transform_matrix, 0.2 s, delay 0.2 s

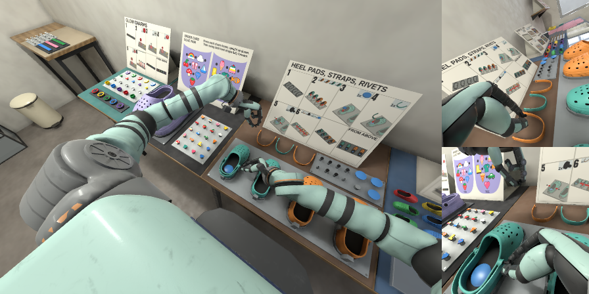R 354 144 44, -31 74 -60, 94 16 -29, 2, tips 14 29 105, 14 50 106, 5 37 55. L 506 190 123, -12 -36 -92, -71 68 -17, 1, tips 13 -30 104, 13 -50 106, 6 -37 55. Base. Camera 94 44 594, 43 35 -83, 57 -82 -5
right matrix: 0.120 0.944 -0.309 0.354 0.655 0.159 0.738 0.144 0.746 -0.291 -0.599 0.044; gripper: 0.002; thumb: 0.014 0.029 0.105; index: 0.014 0.050 0.106; middle: 0.005 0.037 0.055
left matrix: -0.692 -0.711 -0.125 0.506 -0.637 0.683 -0.359 0.190 0.341 -0.169 -0.925 0.123; gripper: 0.001; thumb: 0.013 -0.030 0.104; index: 0.013 -0.050 0.106; middle: 0.006 -0.037 0.055
base: 0.000 0.000 0.000

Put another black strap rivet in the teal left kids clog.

right gripper: 0.000; thumb: 0.014 0.036 0.103; index: 0.014 0.043 0.104
left matrix: -0.479 -0.847 -0.232 0.469 -0.708 0.529 -0.468 0.235 0.519 -0.060 -0.853 0.126; gripper: 0.000; thumb: 0.014 -0.036 0.102; index: 0.014 -0.044 0.103; middle: 0.005 -0.037 0.056
